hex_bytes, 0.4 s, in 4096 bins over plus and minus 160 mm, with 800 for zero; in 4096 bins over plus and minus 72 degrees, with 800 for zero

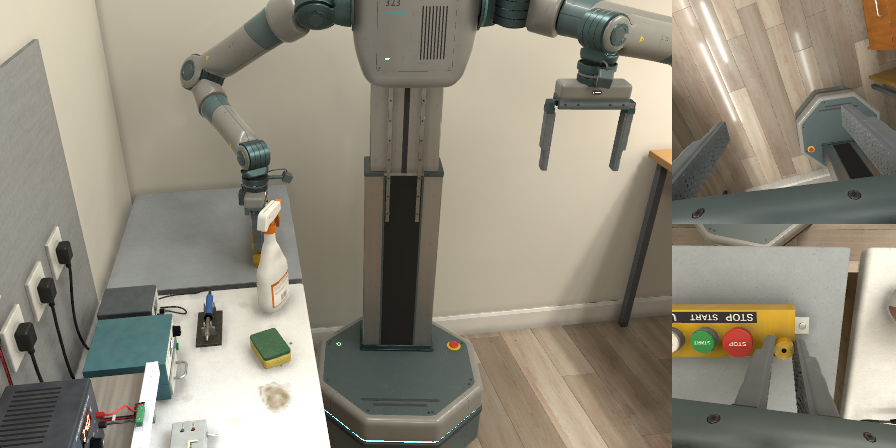R -221 880 1514, -2 100 -2, 0 -2 -100, 21. L 478 505 1176, 0 100 0, -100 0 4, 128. Base. Camera 948, -1 48 88, 100 1 0

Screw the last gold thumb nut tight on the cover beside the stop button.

7FF8018048077FED04E2A7FD7FC7FF800800800000800800800
